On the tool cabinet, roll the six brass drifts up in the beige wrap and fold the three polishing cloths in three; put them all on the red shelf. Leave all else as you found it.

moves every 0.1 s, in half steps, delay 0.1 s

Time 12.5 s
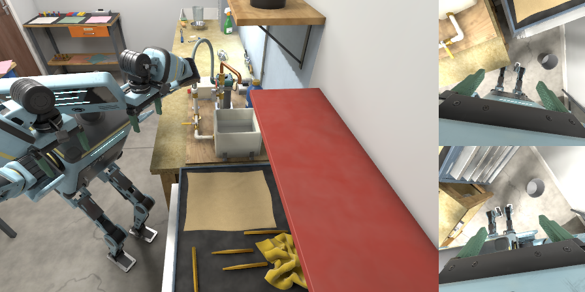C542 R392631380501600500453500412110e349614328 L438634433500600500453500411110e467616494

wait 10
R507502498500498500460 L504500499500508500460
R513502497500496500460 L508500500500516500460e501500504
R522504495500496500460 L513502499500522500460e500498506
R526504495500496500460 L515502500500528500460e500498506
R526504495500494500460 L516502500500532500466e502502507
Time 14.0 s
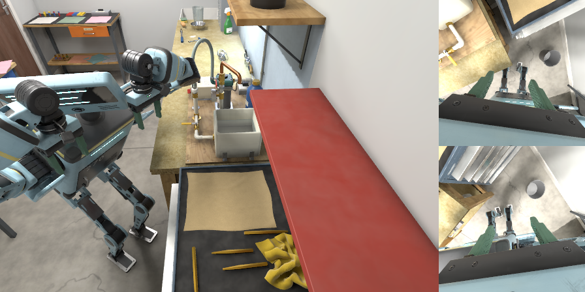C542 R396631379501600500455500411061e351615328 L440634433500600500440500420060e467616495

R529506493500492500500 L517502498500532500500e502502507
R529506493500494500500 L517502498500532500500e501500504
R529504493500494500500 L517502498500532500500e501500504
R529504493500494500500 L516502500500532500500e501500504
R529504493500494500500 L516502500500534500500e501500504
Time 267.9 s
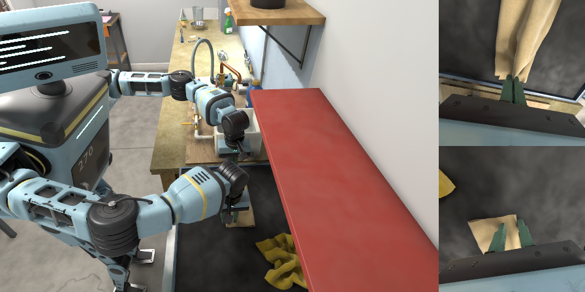C542 R510684365501600500401501489020e448617320 L514677416500600500400500491002e464621475

R490506497
R492506498501500502497
hold
hold
hold
R496506499499502502494
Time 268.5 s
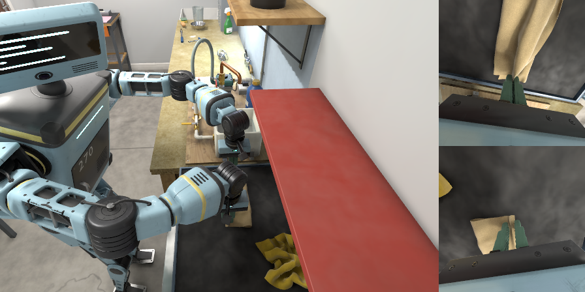C542 R509684365500600501401500489013e447617319 L514677416500600500400500491002e464621475

R490506497499502502494
R490506497500500500495
hold
hold
R497506497
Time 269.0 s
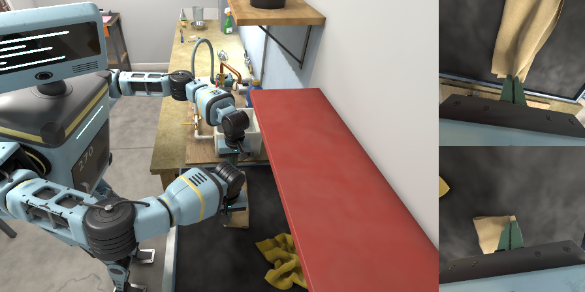C542 R508684365501600501401501489002e447616318 L514677416500600500400500491002e464621475

hold
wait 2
R502498499499500498500 L502498501501500496500
R507488498498500493500 L506496502503500490500
R511478499499502489500 L508494500502500486500
R515470500502502486500 L508494500500502485500
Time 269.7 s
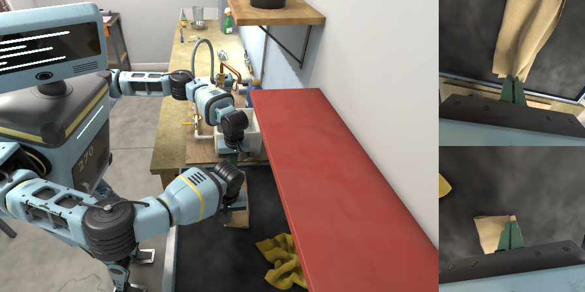C542 R509682365504600500401504490002e446615317 L515676417505600501401505491002e464620477

R516468500500502484500 L508494502502502484500
R518468501500502484500 L510494501502500484500
R524468502501502482500 L510494501501500482500
R529470501501500482500 L510494501501500482500
R531474502501500482500 L510494501503500482500
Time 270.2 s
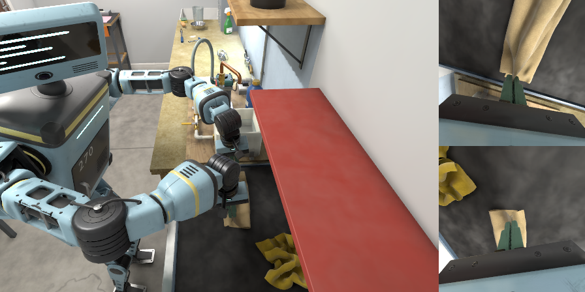C542 R514673365520598501402520491002e445610315 L518674417521598502403521492002e464618480

R532476502503500482500 L512496501500500484500
R534478503503500482500 L512496501500500484500
R534480503500500484500 L512496501501500482500
R530482504500500485500 L511496499502500484500
R526486503501500488500 L508498500501500488500
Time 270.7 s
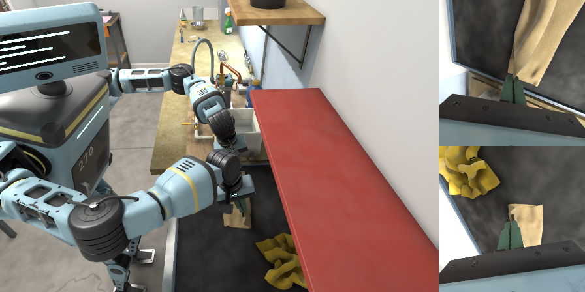C542 R523667366535594502407535491002e445609315 L521673417536593503407536492002e464617483

R520490501501500490500 L506498500501502490500
R515494500500500492500 L504500501500500492500
L502500501e500492500
hold
hold
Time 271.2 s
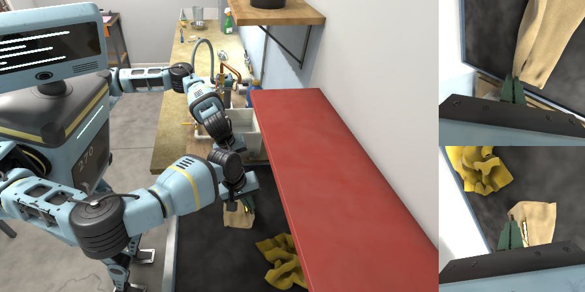C542 R527665366541591502409541492002e445609315 L522672417543590503410543492002e464616483

hold
R500500500
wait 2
R500496500 L500498500
R500494500 L500494500
R500490500 L500490500
R498488499 L500488500
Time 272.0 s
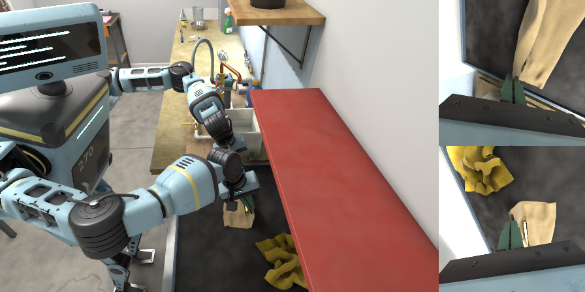C542 R527664366541591502409541492002e445608315 L522672417543590503410543492002e464616483

R498486499502500499500 L500488500
R498486499 L500488500
R498488499 L500488500
R499488502 L500488500
R499488502 L500488500
